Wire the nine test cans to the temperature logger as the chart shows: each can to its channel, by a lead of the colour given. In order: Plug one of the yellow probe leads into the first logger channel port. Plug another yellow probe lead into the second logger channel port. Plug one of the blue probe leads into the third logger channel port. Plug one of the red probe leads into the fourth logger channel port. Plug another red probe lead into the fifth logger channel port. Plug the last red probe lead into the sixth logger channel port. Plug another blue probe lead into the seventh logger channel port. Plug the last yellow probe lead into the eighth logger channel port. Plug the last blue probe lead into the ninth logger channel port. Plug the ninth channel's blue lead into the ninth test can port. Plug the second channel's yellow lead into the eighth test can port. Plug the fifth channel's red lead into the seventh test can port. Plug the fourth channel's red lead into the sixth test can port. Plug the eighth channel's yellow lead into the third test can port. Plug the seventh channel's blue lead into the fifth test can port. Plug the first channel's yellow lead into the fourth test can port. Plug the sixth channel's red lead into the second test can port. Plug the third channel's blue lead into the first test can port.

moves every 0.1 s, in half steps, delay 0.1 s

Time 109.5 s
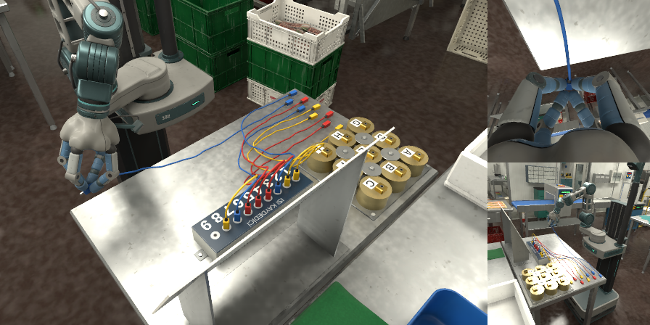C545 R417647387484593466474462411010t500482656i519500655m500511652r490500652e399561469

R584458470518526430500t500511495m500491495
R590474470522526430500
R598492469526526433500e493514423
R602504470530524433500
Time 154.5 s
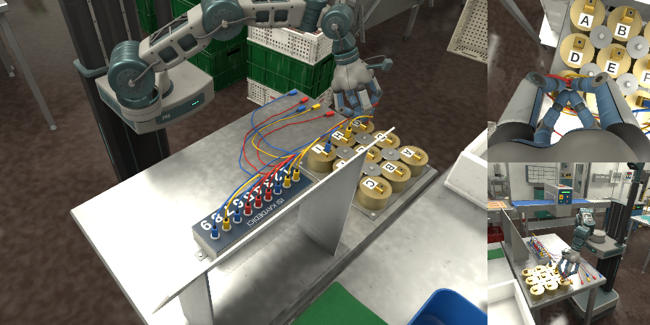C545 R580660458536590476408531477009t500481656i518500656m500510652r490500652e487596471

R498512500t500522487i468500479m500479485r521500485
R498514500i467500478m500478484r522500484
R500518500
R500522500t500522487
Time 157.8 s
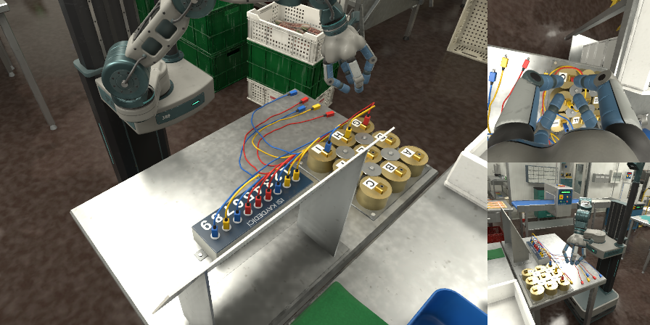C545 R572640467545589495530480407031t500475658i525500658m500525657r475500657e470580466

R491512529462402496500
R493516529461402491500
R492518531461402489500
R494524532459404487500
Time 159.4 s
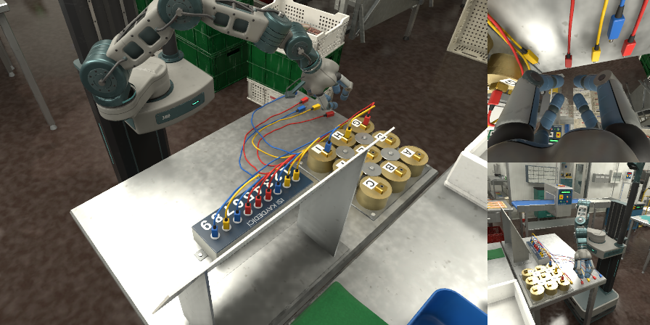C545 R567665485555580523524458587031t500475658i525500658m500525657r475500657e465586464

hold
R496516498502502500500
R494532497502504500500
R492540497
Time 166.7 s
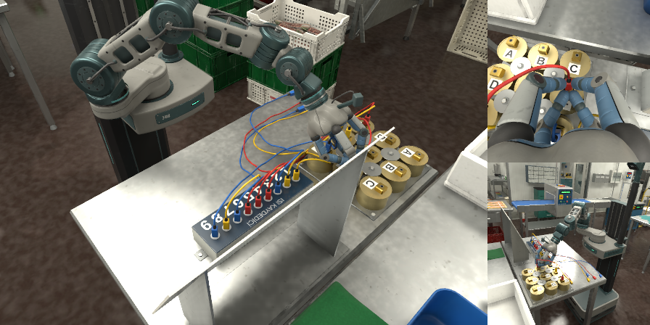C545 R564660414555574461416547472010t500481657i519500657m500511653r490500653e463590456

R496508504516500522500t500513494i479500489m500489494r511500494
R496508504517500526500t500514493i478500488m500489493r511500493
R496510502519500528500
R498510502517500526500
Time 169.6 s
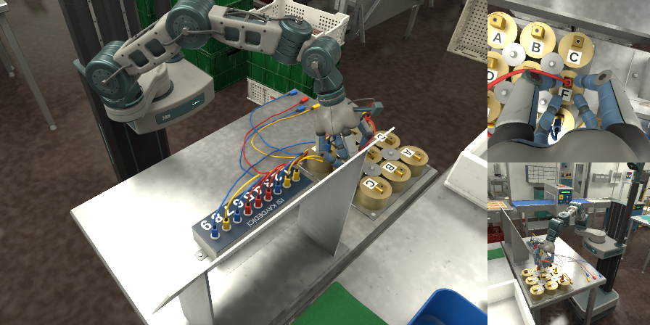C545 R563659415534591475407529479031t500474658i525500658m500525657r470500659e472589451

R497446512500494502500r504500499e493486505
R490446515493472505500r504500499
R486450518487448509500r504500499
R485458524479424512500r502500499
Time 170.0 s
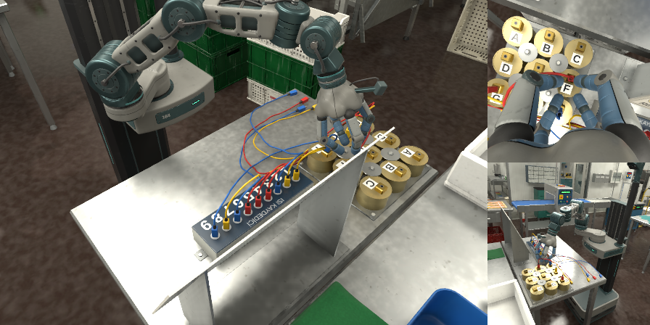C545 R561648419536590477412525460031t500475658i525500658m500525657r474500658e469585452

R487464525474410513500t500494500i506500500m500506501r495500500
R487470525472404513500t500482500i518500500m500518500r482500500
R491474525471404511500t500474500i529500500m500529500r471500500e474490495
R495476528469404506500t500466500i535500500m500536500r464500500
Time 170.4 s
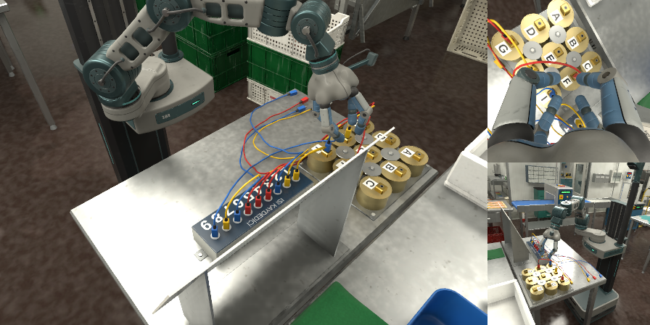C545 R559641424541590485457505410063t500458658i541500658m500540658r460500658e462580452

R499478530469404506500t500463500i538500500m500538500r462500500
R500480530467404504500t500468499i533500499m500533499r467500499
R502484530466404502500
R504484533464404498500m500511499e489502495
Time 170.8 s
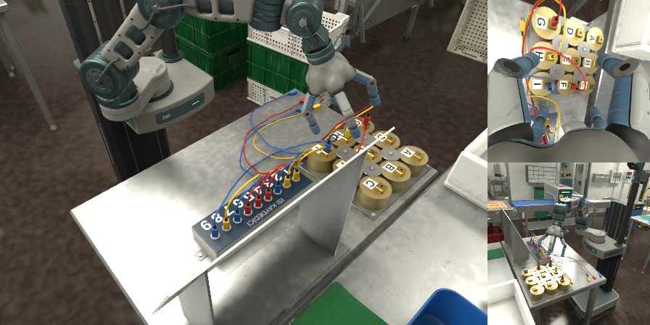C545 R559637431546589494526480405144t500418658i581500658m500580658r419500658e459579451

R508484537464406496500e492506497
R510488539462408494500e496502498
R511488542461408491500e496500500
R509490545459408489500
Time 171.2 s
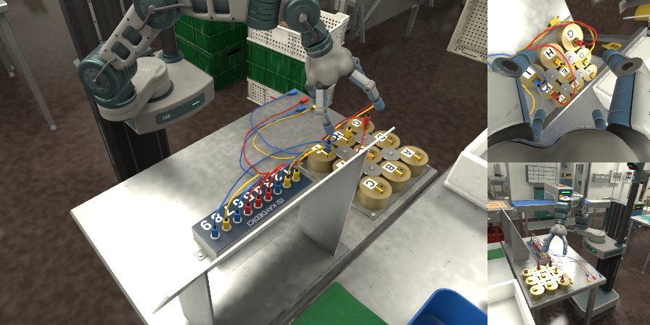C545 R561634439551586503576456452150t500416657i584500657m500585657r416500657e457579451

R511490548459408487500
R510492550457410485500
R510496550457410485500e504512504
R510498552456412483500e503518506
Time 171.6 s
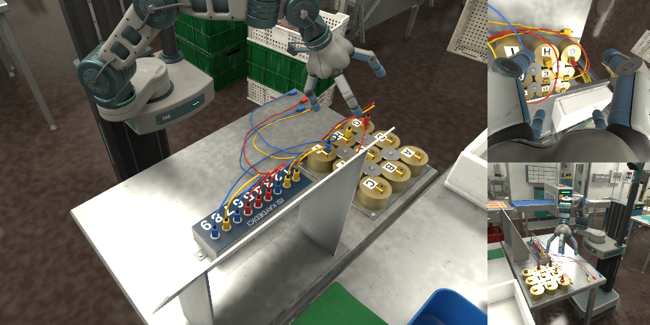C545 R563633450555583512580444524150t500416657i584500657m500585657r416500657e457580452

R512500552454412479500e501514508
R514506552455414475500e501514508
R514510550455416475500e507518507
R515518548453416472500e507522507
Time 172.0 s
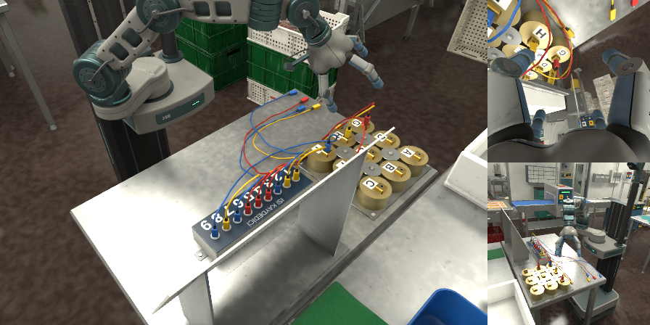C545 R566633461558579520536453581150t500416657i584500657m500585657r416500657e458584454

R517524544451416470500e507530507
R518536536451418468500e510536503
R519544528452422466500
R518552518463440472500
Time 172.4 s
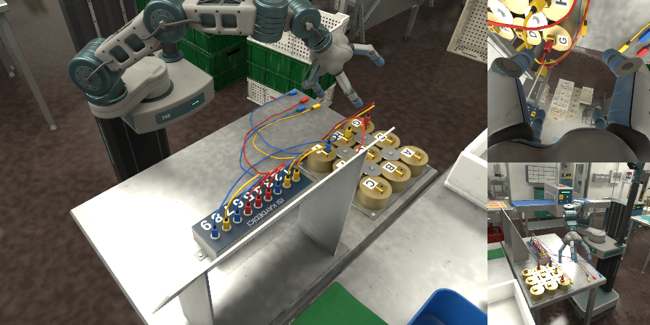C545 R570640470561574529473486595150t500416657i584500657m500585657r416500657e461591455

R515554510474460479500
R509552505487480490500
R504544500
R502526498
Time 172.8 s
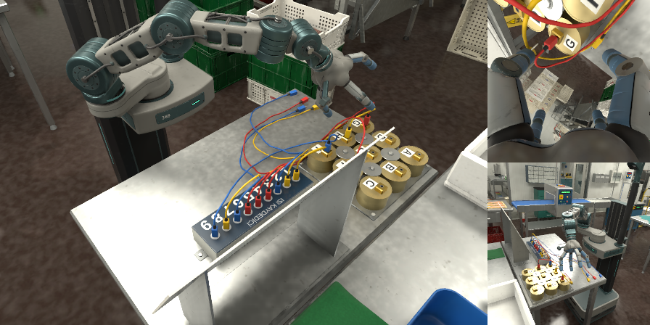C545 R572651471561572532454500589150t500416657i584500657m500585657r416500657e463596454

hold
R500500500500500498500
hold
R498498502500500500500
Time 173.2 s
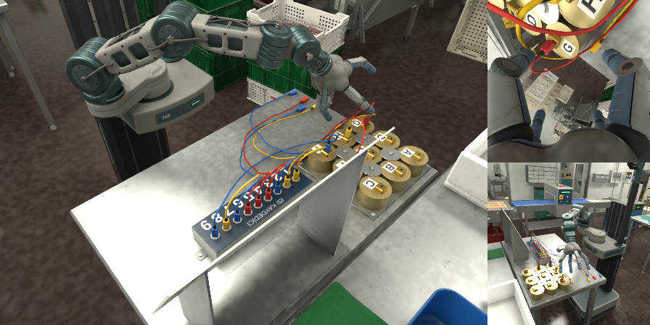C545 R573652471562572532454500589150t500416657i584500657m500585657r416500657e463597454

R500500500500502500500
R502504498500512496500
R507512495503524492500
R511518491503534490500
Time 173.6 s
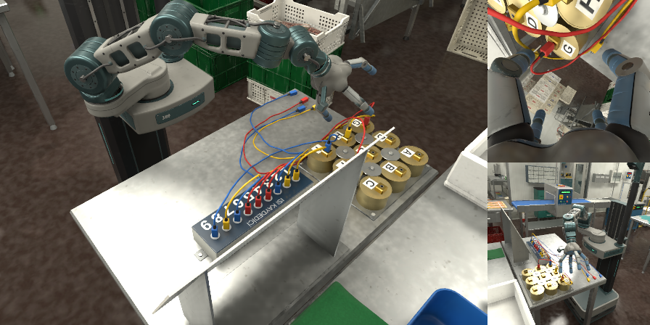C545 R573653470566570527462500593150t500416657i584500657m500585657r416500657e460597457

R514528487503538490500
R518528488503532490500
R518524488503522492500
R518518486500512496500
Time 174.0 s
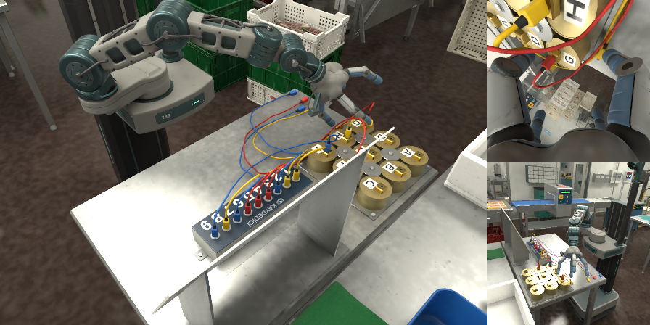C545 R577658468575565513483500599150t500416657i584500657m500585657r416500657e459599463

R516510486
R513506489
R511506489e507518495
R509508493e511518495
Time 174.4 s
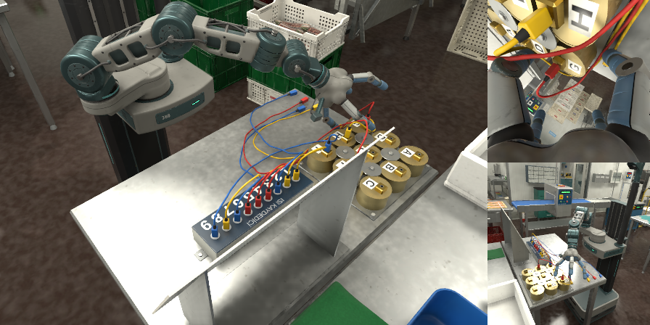C545 R580660465575565511485500599150t500416657i584500657m500585657r416500657e461601462

R507510493
R507512495
R504512496t500500501i502500500
hold
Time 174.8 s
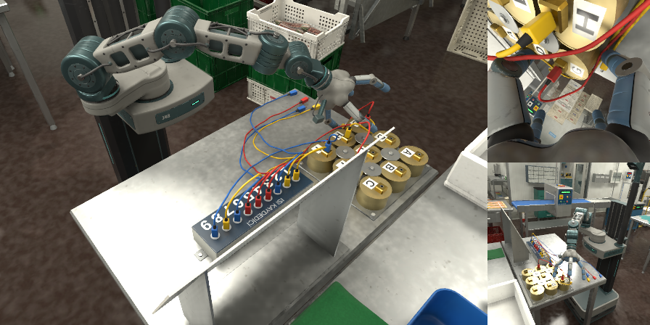C545 R581661464575565511485500599150t500416657i582500658m500585657r416500657e462602461

R502508500i504500500
R497508508
R490508515i505500499
R485508522t500499499
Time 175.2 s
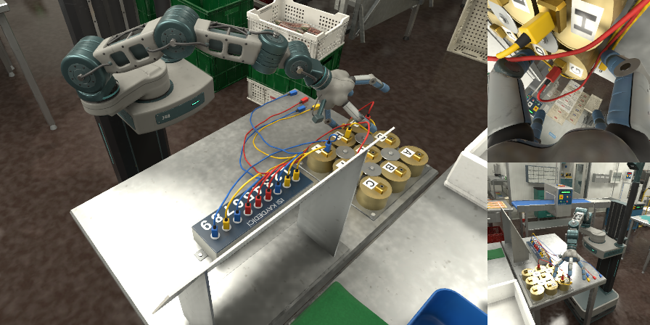C545 R580661465575565511485500599150t500416658i583500658m500585657r416500657e461602462

R483506528i505500499
R481500526i501500499
R481498524i499500500e488476513
R490492513i498500500e496472504
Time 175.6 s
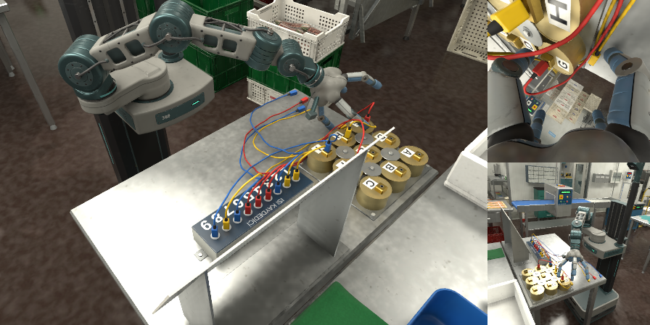C545 R576662471575565511485500599151t500415657i586500657m500585657r416500657e458599466

R498482504t500501500e500474498
R498466496e499472494
R498452496t500506500i493500500m500494500r506500500
R498450500504502502500t500512500i487500500m500488500r512500500
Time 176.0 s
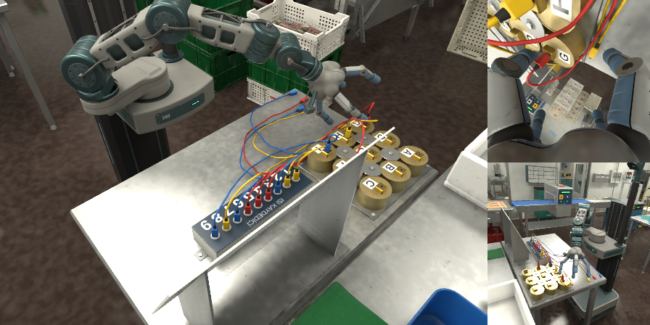C545 R575655471576565511485500599147t500417657i584500657m500584657r417500657e457593465

R494456503507502505500t500512500i488500500m500488500r512500500
R485468506513504510500t500512500i488500500m500488500r512500500
R479480506518508514500t500512500i488500500m500488500r512500500
R477498509524510519500t500512500i488500500m500488500r512500500
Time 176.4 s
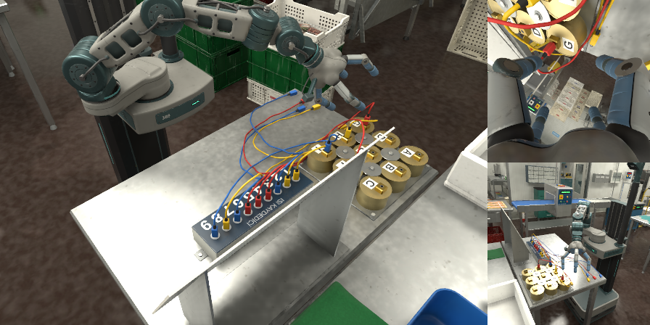C545 R572648472572568515489490599116t500433657i568500657m500569657r432500657e455589464

R479518510526510521500t500512500i488500500m500488500r512500500
R483528506526510521500t500512500i488500500m500488500r512500500
R485532504524512523500t500512500i488500500m500488500r512500500
R490536503524512523500t500512500i488500500m500488500r512500500
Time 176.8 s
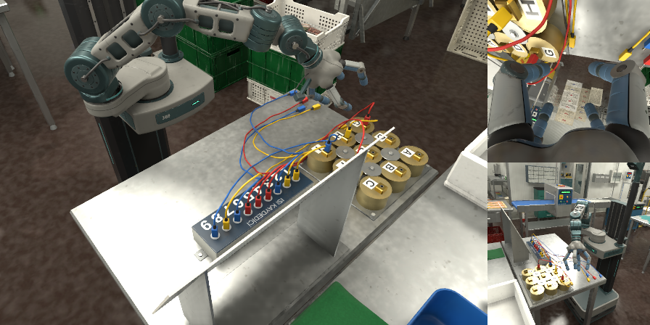C545 R568653474562575522501471596086t500449658i554500657m500554658r446500658e458589461

R494538501522510523500t500512500i488500500m500488500r512500500
R498540500520510520500t500512500i488500500m500488500r512500500
R498538500516510516500t500512500i488500500m500488500r512500500
R498534500511506509500t500512500i488500500m500488500r512500500e515522490
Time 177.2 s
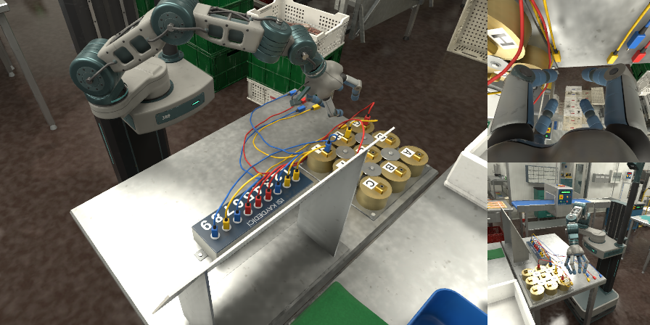C545 R567662474553580529513459590057t500464658i540500658m500540658r460500658e464592457

R498526498504502504500t500511500i488500500m500488500r512500500
R498514500t500505500i489500500m500488500r511500500
R500504502t500504500i495500500m500494500r506500500
Rt500501500i499500500m500499500r501500500
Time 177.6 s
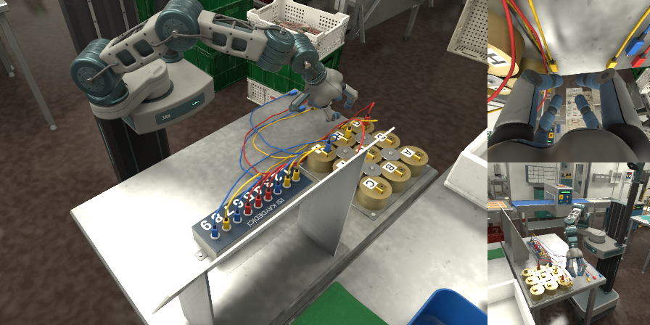C545 R567665474552580530515458589034t500474658i527500658m500527658r473500658e465594456

Rt500505499i494500498m500495498r506500498
R498500500t500494500i504500500m500505500r495500500
R490496503t500481500i517500500m500517500r483500500
R481490504500502498500t500479501i520500501m500519501r480500501
R473488493500506500500t500486500m500514500
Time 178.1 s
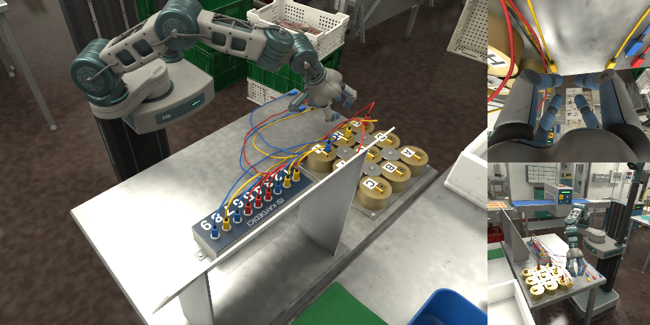C545 R566665475552580529515458589053t500463658i535500658m500536658r465500658e463593457

R469492476498508502500
R468498464498508504500
R466504462498508504500
R470510464500508504500
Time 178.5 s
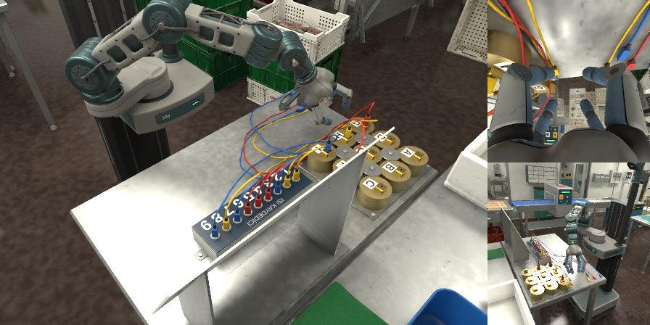C545 R559664469553581525520459589072t500454658i545500658m500545658r455500658e456590457

R476516465500506502500
R485522470
R492528481
R499526490
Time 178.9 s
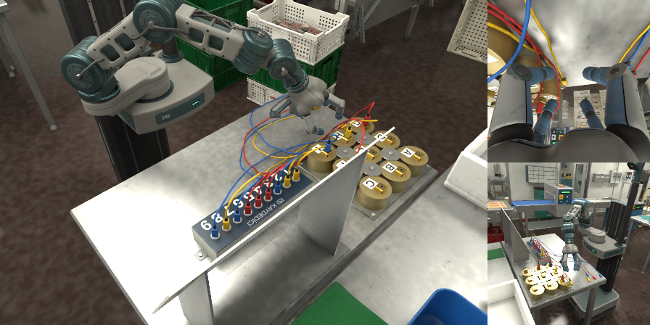C545 R555667463553582523524459588072t500454658i545500658m500545658r455500658e454590455

R500524496e504516498
R502522502e504516502
R502518504
R502512502
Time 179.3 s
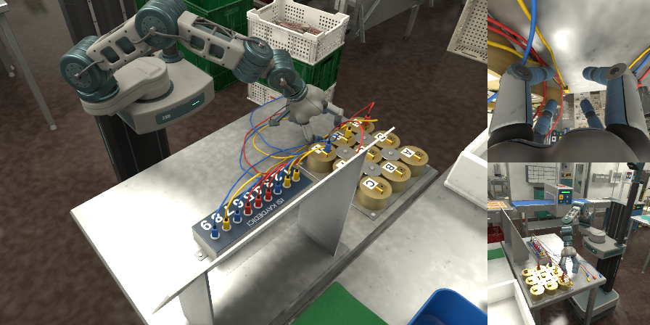C545 R555672462552582524524459588072t500454658i545500658m500545658r455500658e455593455

R502510502
R500508502
Rt500501500i498500500m500498500r503500500
R498508504i499500500m500499500r501500500
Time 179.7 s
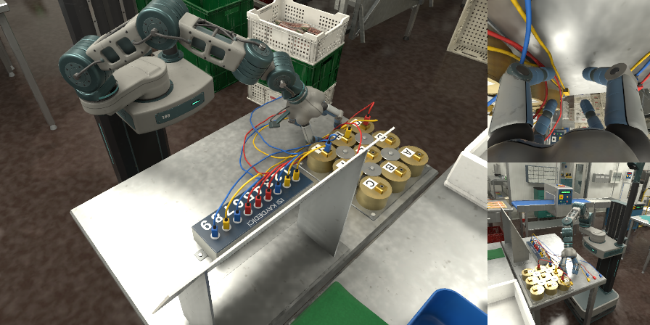C545 R555673462553582523524460588071t500455657i544500657m500545658r455500658e455593455

R497508508r501500499
R498508514502502500500t500507499i489500498m500488498r512500497
R500508518502504500500t500514496i478500493m500477493r523500492
R503508523500506500500t500522492i467500486m500466486r535500486
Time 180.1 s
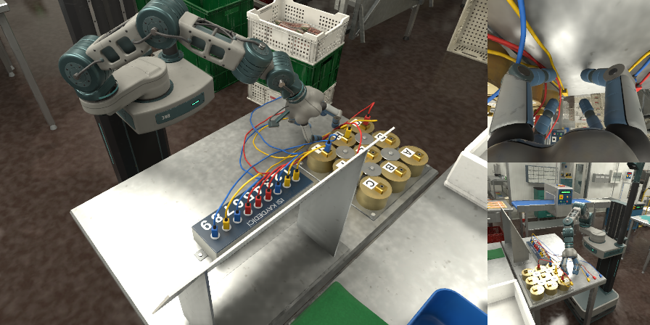C545 R554674464553582523525459588052t500463656i534500655m500535656r466500655e455593457

R507504525500506500500t500519493i472500488m500472488r528500488
R509502525500506500500t500493504i514500506m500513506r486500506
R511502525500508500500t500487507i518500511m500518510r482500511
R511502525500510500500t500489506i520500510m500520509r479500510
